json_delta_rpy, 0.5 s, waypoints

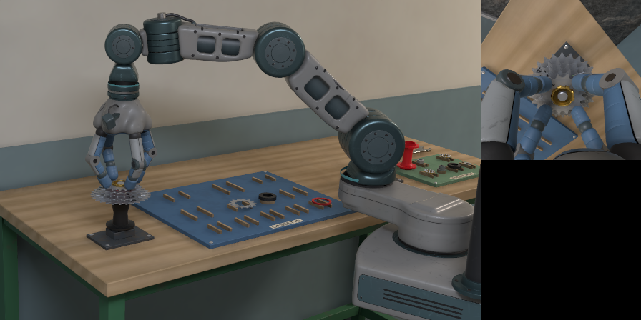R 626 227 121, 0 0 -100, 91 -41 0, 46, tips 0 -30 157, 33 0 158, 0 35 158, -31 0 157. Base. Camera -259 1447 605, 44 -85 -28, -88 -47 5

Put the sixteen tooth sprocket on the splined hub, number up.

{"arm": {"position": {"x": -3.7, "y": -5.4, "z": 11.9}, "grip": 0.34, "thumb": {"thumb_x": 0.0, "thumb_y": -4.0, "thumb_z": 0.3}, "index": {"index_x": 3.2, "index_y": 0.0, "index_z": -0.3}, "middle": {"middle_x": 0.0, "middle_y": 2.5, "middle_z": 0.0}, "ring": {"ring_x": -2.8, "ring_y": 0.0, "ring_z": 0.5}}, "base": {"forward": 0.1, "left": 0.0, "turn_left": 0.0}}
